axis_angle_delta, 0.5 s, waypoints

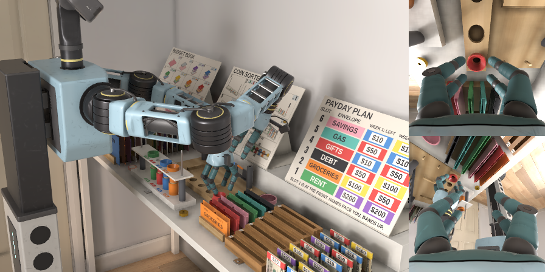R 438 -291 252, -27 33 -90, -77 -64 0, 59, tips 19 -38 131, 19 38 131, -19 38 131, -19 -38 131. L 462 -141 62, 0 0 -100, 100 0 0, 37, tips 19 27 131, 19 -27 131, -19 -27 131, -19 27 131. Base. Camera -395 -1441 788, 49 80 -34, 85 -52 0

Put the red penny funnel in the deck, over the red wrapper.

right position: 0.0 0.0 0.0; thumb: 0.0 0.0 0.0; index: 0.0 0.0 0.0; middle: 0.0 0.0 0.0; ring: 0.0 0.0 0.0
left position: -0.1 0.1 -2.5; gripper: 2.6; thumb: 0.0 -0.6 0.0; index: 0.0 0.5 0.0; middle: 0.0 0.5 0.0; ring: 0.0 -0.5 0.0
base: 0.0 0.0 0.0
